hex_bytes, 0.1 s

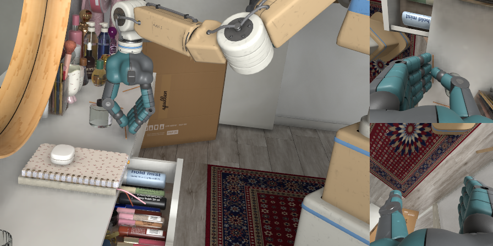R 337 512 2036, 0 100 0, -74 0 -67, 156, tips 0 -96 181, 43 93 184, 14 93 184, -14 93 184, -43 93 184. L -86 563 1334, 4 100 -1, -99 4 -14, 0, tips 0 12 180, 43 -10 183, 14 -10 183, -14 -10 183, -43 -10 183. Camera 605, 4 39 92, 99 -11 0

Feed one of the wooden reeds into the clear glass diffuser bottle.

8008008008008008000008008008008008008008008008008008008008008008008067FF827800800800FF38007B27DA80081C7F380081C7F380081C7F380081C7F3
